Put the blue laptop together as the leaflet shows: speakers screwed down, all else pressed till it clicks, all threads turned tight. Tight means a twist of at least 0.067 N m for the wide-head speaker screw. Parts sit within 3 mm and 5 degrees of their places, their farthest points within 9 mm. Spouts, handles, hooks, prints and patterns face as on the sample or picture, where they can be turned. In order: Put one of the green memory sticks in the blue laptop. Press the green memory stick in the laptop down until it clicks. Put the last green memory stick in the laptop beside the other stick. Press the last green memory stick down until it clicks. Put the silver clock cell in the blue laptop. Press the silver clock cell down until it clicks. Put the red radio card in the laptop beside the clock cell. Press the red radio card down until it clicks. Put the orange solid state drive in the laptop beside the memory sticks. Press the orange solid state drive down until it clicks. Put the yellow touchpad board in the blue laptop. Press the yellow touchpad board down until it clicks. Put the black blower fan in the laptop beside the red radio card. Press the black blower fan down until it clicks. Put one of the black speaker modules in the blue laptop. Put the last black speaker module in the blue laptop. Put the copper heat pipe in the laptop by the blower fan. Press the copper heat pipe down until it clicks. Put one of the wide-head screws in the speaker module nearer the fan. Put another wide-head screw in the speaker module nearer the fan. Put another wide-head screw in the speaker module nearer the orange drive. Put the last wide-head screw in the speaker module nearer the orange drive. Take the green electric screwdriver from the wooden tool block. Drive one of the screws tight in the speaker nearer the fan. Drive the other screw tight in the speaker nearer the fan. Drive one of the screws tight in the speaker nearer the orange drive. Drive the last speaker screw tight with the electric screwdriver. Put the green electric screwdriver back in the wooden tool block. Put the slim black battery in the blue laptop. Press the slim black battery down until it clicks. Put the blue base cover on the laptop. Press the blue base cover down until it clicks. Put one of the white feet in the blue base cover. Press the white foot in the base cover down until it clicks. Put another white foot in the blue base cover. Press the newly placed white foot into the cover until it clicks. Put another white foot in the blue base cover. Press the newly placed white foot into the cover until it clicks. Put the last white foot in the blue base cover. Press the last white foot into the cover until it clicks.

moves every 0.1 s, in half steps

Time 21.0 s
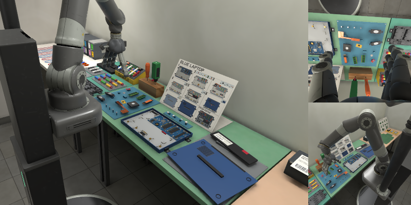C528 R454626582500600500436500577152t500408676i530593677m500590678r470593677e434504502

Ri500522488r500522488
Ri500522486r500522486
Ri500516489r500516489
Ri500512491r500512491
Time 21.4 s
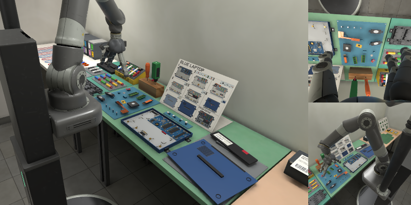C528 R454626582500600500436500577152t500407676i530618662m500590678r470618662e434504502

Ri500508494r500508494
Ri500505496r500505496
Rt500501500m500498499
Rt500496496m500493501
Rt500511504m500476507
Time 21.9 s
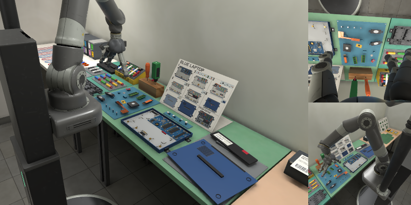C528 R454626582500600500436500577152t500408675i530624657m500587678r470624657e434504502

Rt500527509m500476506
Rt500530509m500476505
Rm500476502
Rt500514502m500480501
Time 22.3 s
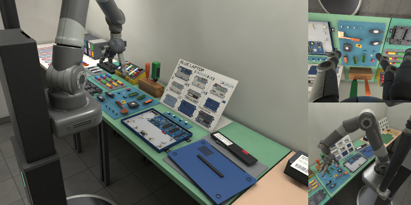C528 R454626582500600500436500577101t500433684i530624657m500557685r470624657e434504502

Rt500510500m500485499
Rt500510499m500490498
Rt500512499m500492498
Rt500514497m500492497
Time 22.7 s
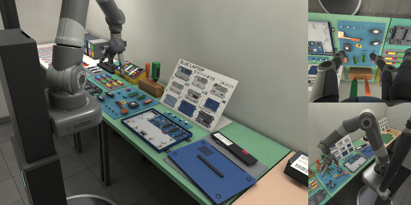C528 R454626582500600500436500577072t500445684i530624657m500540684r470624657e434504502

Rt500515496m500493497
Rt500515496m500493497
R502502501t500495495m500506493
R509512505t500489496m500502480
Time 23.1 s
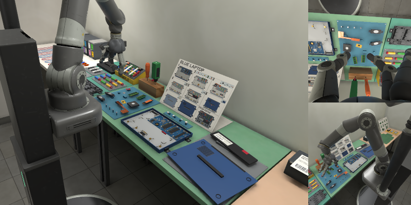C528 R454627583500600500436500577050t500460679i530624657m500533679r470624657e434504502

R521526512500498500500t500496490
R538546522t500506486m500496488
R551564532502496501500t500511482m500493496
R560576537502494501500t500510487m500497499
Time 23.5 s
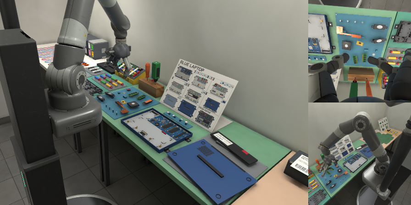C528 R461636587500600500434500575047t500460665i530624657m500531661r470624657e439509510

R563580536t500507492m500495499
R565580538501496498500t500505498
R565580538501494498500t500505500
R565580538503494500500t500497505m500497499
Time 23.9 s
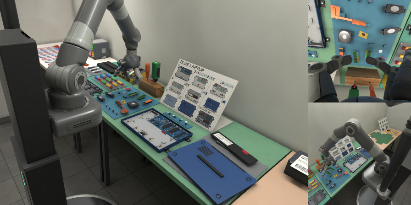C528 R474652594500600499432500573036t500468657i530624657m500527660r470624657e449522525

R563578536503494500500t500502502i500496503m500485494r500496503
R555568533t500503500i500500499m500500501r500500499
R545556527501496498500t500504498i500501499m500504502r500501499e524552534
R531540519
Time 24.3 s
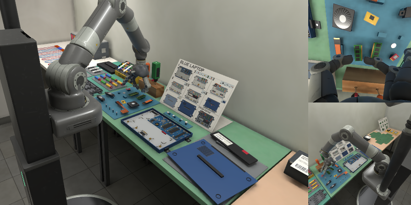C528 R488669603499600499429500570029t500470659i530623658m500523659r470623658e458536534

R520526513
R511512506
hold
hold
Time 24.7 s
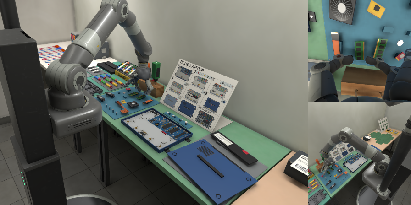C528 R490673604500600499429500570031t500471658i530624657m500526660r470624657e459540536

hold
R500516500
R500532500501498498500
R500536500
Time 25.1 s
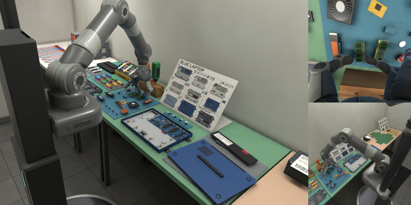C528 R490677604500600500428500570031t500471658i530624657m500526660r470624657e460541537

R500528500
R500516500
R500504500
hold
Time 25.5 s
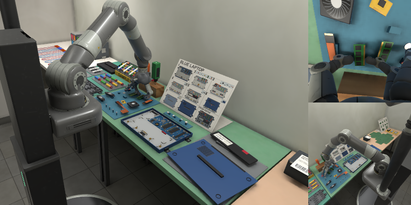C528 R490680604501600500428500569031t500471658i530624657m500526660r470624657e460544538

hold
Rt500504500m500496500
Rt500505500m500495500
Rm500495500
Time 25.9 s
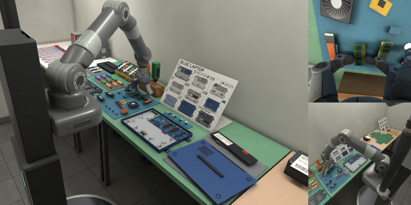C528 R490680604501600500428500569026t500474658i530624657m500523660r470624657e460544538

Rt500504500m500495500
Rm500497500
Rt500500499i500499501m500497499r500499501
Rt500501498i500495505m500495497r500495505
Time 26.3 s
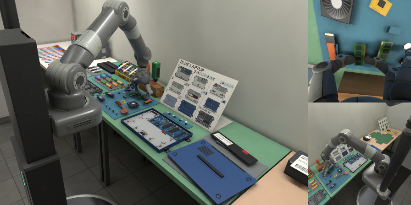C528 R490680604501600500428500569022t500475658i530624657m500521661r470624657e460543538

Rt500503497i500493506m500492495r500493506
Ri500492506m500493496r500492506
Rt500505498i500492506m500492497r500492506
Ri500492506r500492506
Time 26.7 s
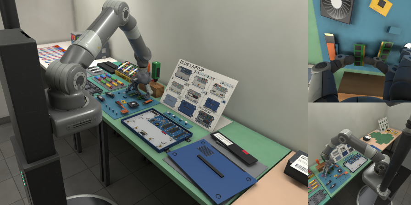C528 R490680604501600500428500569022t500475658i530615664m500520659r470615664e460544538

Ri500492505r500492505
Rt500506497i500492505r500492505
Ri500505496r500505496
Ri500505496r500505496
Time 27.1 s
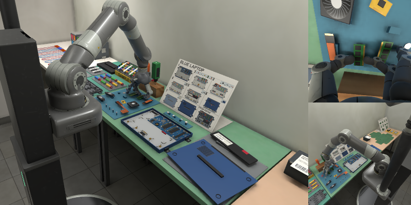C528 R490680604501600500428500569022t500475658i530610668m500520660r470610668e460544538

Ri500505496r500505496
Ri500505496r500505496
Ri500505496r500505496
Ri500505496r500505496
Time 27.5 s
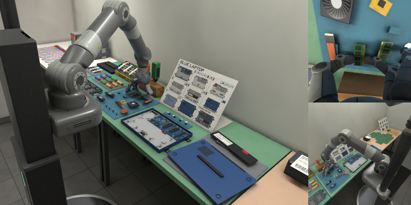C528 R490680604501600500428500569022t500475658i530616663m500520660r470616663e460544538

Ri500504497r500504497
hold
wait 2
R502484494
R508468483
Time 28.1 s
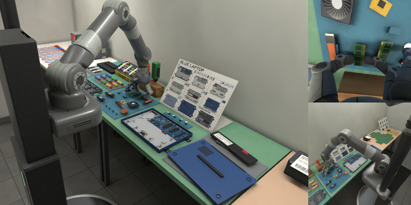C528 R490679604501600500428500569022t500475658i530619661m500520660r470619661e460542538

R524464453502502501500i500502499m500495498r500502499
R539470421
R549476401500504503500i500502499r500502499
R549482394499506502500i500503497r500503497
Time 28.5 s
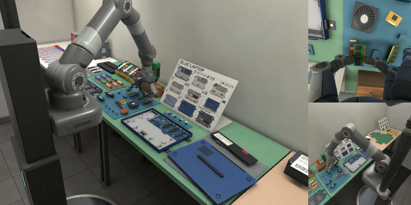C528 R497673592500600501429499570022t500475658i530621660m500520660r470621660e465532527

R551490392i500504496r500504496
R551496392500504500500m500496498e526470447
R552498394502506501500e526476447
R552500391
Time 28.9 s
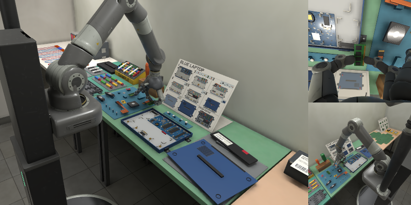C528 R508671568500600502432498573022t500476658i530625656m500521660r470625656e471525515

R552502391499504502500
R552502394499504502500
R552506394499504502500
R551510395499506502500
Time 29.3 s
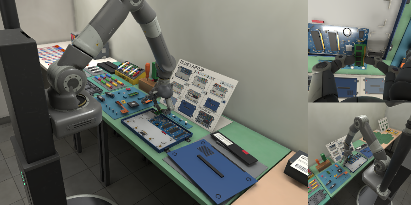C528 R521672541498600502434497575022t500476657i530626655m500521660r470626655e478522502

R545514406
R537516423500504500500
R521522453
R509526479
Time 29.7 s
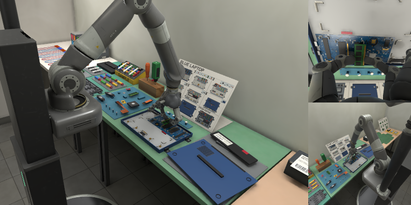C528 R529675524498600503436497577022t500476657i530626655m500521660r470626655e485523493

R501518496i500498502r500498502
hold
R500498500
hold
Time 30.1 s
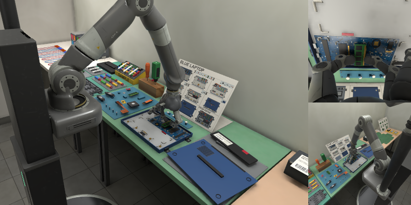C528 R529678523498600502436497577022t500476657i530624657m500521660r470624657e486525494

hold
R500508500i500501500r500501500
R502514501498500499500
R502516501
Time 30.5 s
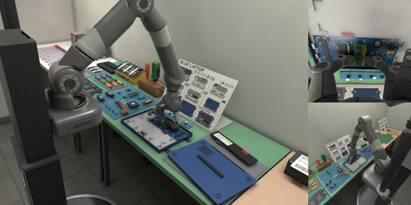C528 R529680524498600502436498577022t500476657i530625657m500521660r470625657e487526494

R500512500
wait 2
Rt500503498i500501499m500496498r500501499
Rt500501500m500499500
Rt500499500i500500501m500501500r500500501
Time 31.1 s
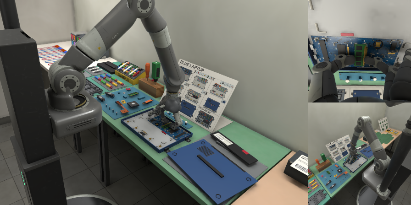C528 R529681524499600502436498577022t500476657i530625656m500522660r470625656e487527495

Rt500497500m500502500
Ri500499501m500503500r500499501
Rt500498500m500502500
hold
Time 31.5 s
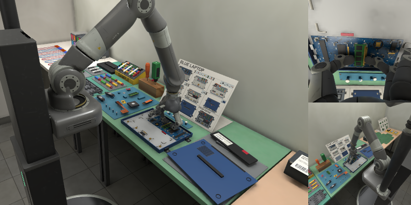C528 R529681524499600502436498577026t500474657i530623658m500523660r470623658e487527495

Rm500501500
hold
R500498500
R500496500
R500492500
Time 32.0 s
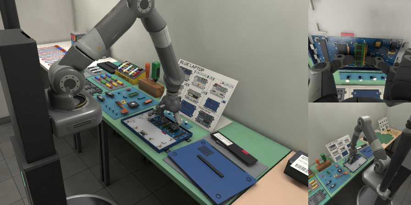C528 R529680524499600502436498577027t500474657i530625657m500524660r470625657e487526495

R500488500
hold
hold
Rt500500501
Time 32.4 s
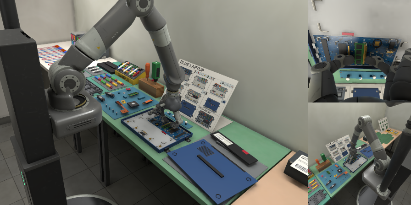C528 R529679524499600502436498577028t500474657i530625657m500524660r470625657e486525495

hold
R499500502
R491498511502500504500
R484498521504500505500
R486500522505500504500e500502503
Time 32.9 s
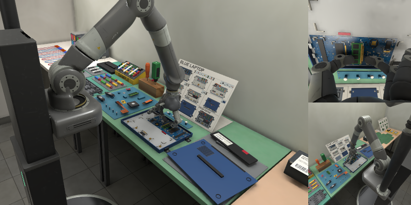C528 R527679526496600503436496577028t500473658i530625657m500524660r470625657e487526494

R489502517505500504500e502504504
R495506509e506504502
R498508503
R499510502
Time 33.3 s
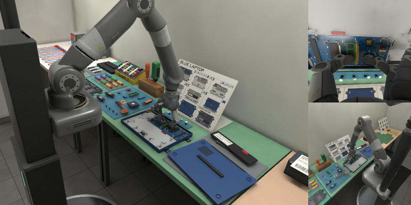C528 R526679528495600505436493577027t500474657i530625657m500524660r470625657e487526495

R499514502
R499516502
R499520502
R498522503t500498503
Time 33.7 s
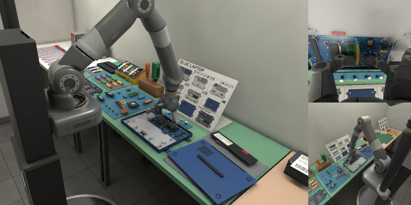C528 R526680528496600504437494577025t500476654i530625657m500524660r470625657e488527496

R496524505t500497505
R496528505t500496506
R495530506t500495507
R495530506t500494508
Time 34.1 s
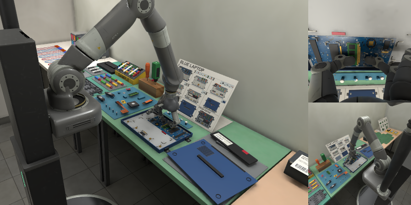C528 R527681527497600504437495577025t500477653i530625657m500524660r470625657e488527497

R494530508t500494509
Rt500493510
Rt500492511
R495530506
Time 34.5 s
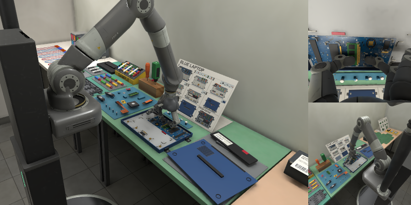C528 R527681528497600503437496577025t500476653i530625657m500524660r470625657e487527497

R495532506t500491512
R495534506t500490512
R495536506t500490513
Rt500489513
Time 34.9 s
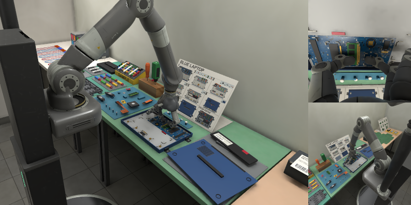C528 R527681528498600503437496578025t500476654i530625657m500524660r470625657e487527497

Rt500488513
Rt500487514
R495534506
R496522505t500486513
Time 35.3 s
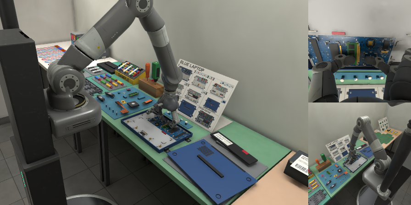C528 R526680528498600503437496578025t500476656i530625657m500524660r470625657e486527498

R496506505
R498486503
R501466498
R501462496t500493503
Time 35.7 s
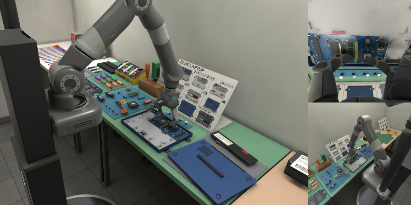C528 R526677529496600504436495577034t500467666i530625657m500524660r470625657e485524495

R500468497t500505494
R500486500t500509491
Rt500509492
hold
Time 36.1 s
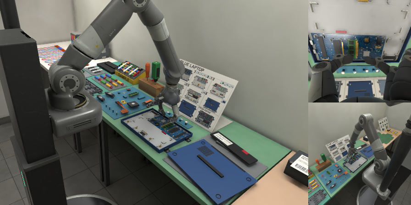C528 R526671528495600505436493577030t500471660i530625657m500524660r470625657e483521492

hold
R488500519t500499499m500502500
R477500543
R462500569498500499500
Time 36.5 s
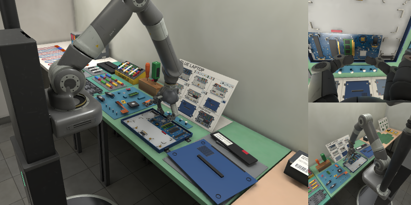C528 R524671531495600505437493577029t500473658i530625657m500525660r470625657e482521495

R450500590498498499500
R443498603498498499500
R441498606498498499500
R441500606500498497500e456512567
